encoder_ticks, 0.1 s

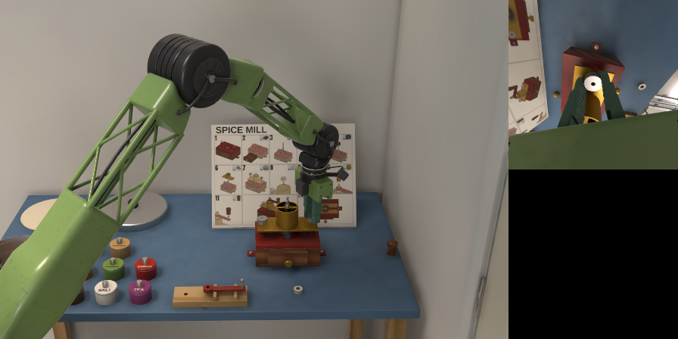R joints 8 44 86 0 50 -165, 943 -130 107, 0 0 -100, -40 -92 0, 25. Torso joints 565. Base. Camera -285 -900 1002, 70 55 -46, 61 -79 -1
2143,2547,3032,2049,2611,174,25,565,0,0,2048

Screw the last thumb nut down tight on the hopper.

2144,2547,3033,2050,2611,179,0,565,0,0,2048
